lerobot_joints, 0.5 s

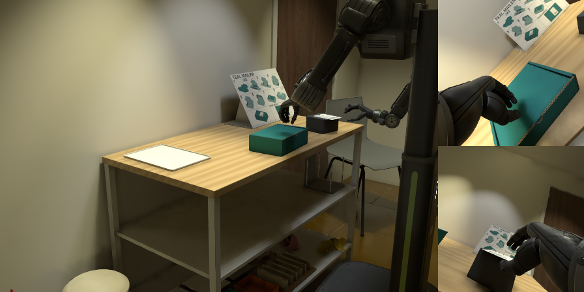R joints -26 46 -29 68 43 71 19, 312 -377 891, 83 32 -45, 51 -14 85, 30, tips 13 18 105, 17 61 105, 3 61 105, -10 61 103, -23 63 91. L joints 24 26 -68 110 -4 -73 62, 417 16 928, 7 -1 -100, -98 20 -7, 12, tips 13 -27 105, 18 -51 105, 4 -52 105, -10 -52 102, -23 -54 92. Torso joints 902. Base. Camera -420 1663 1339, 57 -78 -27, -81 -59 -1
{"right_j1.pos": -26.2, "right_j2.pos": 46.1, "right_j3.pos": -28.9, "right_j4.pos": 68.3, "right_j5.pos": 42.8, "right_j6.pos": 70.6, "right_j7.pos": 18.8, "right_grip.pos": 37, "right_thumb_x.pos": 12.5, "right_thumb_y.pos": 18.4, "right_thumb_z.pos": 104.7, "right_index_x.pos": 17.3, "right_index_y.pos": 60.5, "right_index_z.pos": 105.2, "right_middle_x.pos": 3.3, "right_middle_y.pos": 60.8, "right_middle_z.pos": 105.3, "right_ring_x.pos": -10.1, "right_ring_y.pos": 60.9, "right_ring_z.pos": 102.6, "right_little_x.pos": -22.7, "right_little_y.pos": 63.0, "right_little_z.pos": 91.2, "left_j1.pos": 23.6, "left_j2.pos": 25.9, "left_j3.pos": -68.3, "left_j4.pos": 109.8, "left_j5.pos": -4.1, "left_j6.pos": -72.8, "left_j7.pos": 62.4, "left_grip.pos": 15, "left_thumb_x.pos": 12.6, "left_thumb_y.pos": -27.0, "left_thumb_z.pos": 104.6, "left_index_x.pos": 18.0, "left_index_y.pos": -51.1, "left_index_z.pos": 105.1, "left_middle_x.pos": 3.5, "left_middle_y.pos": -51.6, "left_middle_z.pos": 105.3, "left_ring_x.pos": -10.1, "left_ring_y.pos": -51.9, "left_ring_z.pos": 102.2, "left_little_x.pos": -23.1, "left_little_y.pos": -53.7, "left_little_z.pos": 92.1, "t1.pos": 902.0, "forward.pos": 0.0, "left.pos": 0.0, "turn_left.pos": 0.0}

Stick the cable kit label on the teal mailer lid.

{"right_j1.pos": -23.2, "right_j2.pos": 44.2, "right_j3.pos": -30.0, "right_j4.pos": 63.9, "right_j5.pos": 41.7, "right_j6.pos": 71.0, "right_j7.pos": 20.2, "right_grip.pos": 37, "right_thumb_x.pos": 12.7, "right_thumb_y.pos": 18.7, "right_thumb_z.pos": 104.6, "right_index_x.pos": 17.3, "right_index_y.pos": 60.1, "right_index_z.pos": 105.2, "right_middle_x.pos": 3.3, "right_middle_y.pos": 60.8, "right_middle_z.pos": 105.3, "right_ring_x.pos": -10.1, "right_ring_y.pos": 60.8, "right_ring_z.pos": 102.6, "right_little_x.pos": -22.8, "right_little_y.pos": 62.9, "right_little_z.pos": 91.2, "left_j1.pos": 23.6, "left_j2.pos": 25.9, "left_j3.pos": -68.3, "left_j4.pos": 109.7, "left_j5.pos": -4.1, "left_j6.pos": -72.8, "left_j7.pos": 62.4, "left_grip.pos": 14, "left_thumb_x.pos": 12.5, "left_thumb_y.pos": -27.4, "left_thumb_z.pos": 104.1, "left_index_x.pos": 18.0, "left_index_y.pos": -51.2, "left_index_z.pos": 105.2, "left_middle_x.pos": 3.6, "left_middle_y.pos": -50.8, "left_middle_z.pos": 104.7, "left_ring_x.pos": -10.2, "left_ring_y.pos": -51.8, "left_ring_z.pos": 102.3, "left_little_x.pos": -23.2, "left_little_y.pos": -53.7, "left_little_z.pos": 92.1, "t1.pos": 902.0, "forward.pos": 0.0, "left.pos": 0.1, "turn_left.pos": 0.0}
